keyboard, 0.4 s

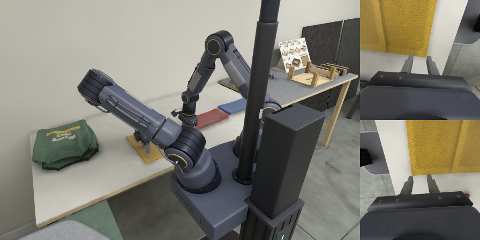R 16 691 1044, -10 99 2, -56 -7 83, 36. L -189 691 913, 1 100 9, 55 7 -83, 35. Base. Camera 1589, -1 50 87, 100 3 0

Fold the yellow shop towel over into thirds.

R> d3 s5 k2 e1 l3 L> d4 r1 s5 k3 l2 z3
